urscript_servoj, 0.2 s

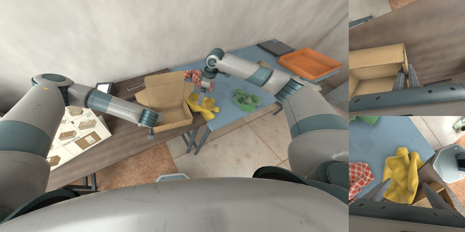R joints 67 41 -72 98 74 -94 -5, 620 -240 113, 0 2 -100, -86 51 1, 112. L joints 78 24 -116 125 -145 88 -57, 522 96 36, 49 9 -87, -17 99 0, 9. Torso joints 765. Base. Head -6 57. Camera 126 -8 677, 54 -5 -84, -10 -100 0
servoj([1.1754, 0.7140, -1.2629, 1.7101, 1.2923, -1.6345, -0.0916]) # right
rq_move(32) # right
servoj([1.3574, 0.4114, -2.0304, 2.1768, -2.5244, 1.5292, -0.9975]) # left
rq_move(236) # left
set_torso([0.765])
set_base([0.000, 0.000, 0.0000])
set_head([-0.0976, 0.9910])

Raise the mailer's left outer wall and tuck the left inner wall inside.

servoj([1.1753, 0.7267, -1.2738, 1.6955, 1.2816, -1.6269, -0.1779]) # right
servoj([1.3569, 0.4105, -2.0310, 2.1762, -2.5248, 1.5306, -0.9974]) # left
rq_move(237) # left
set_base([0.000, 0.000, 0.0004])
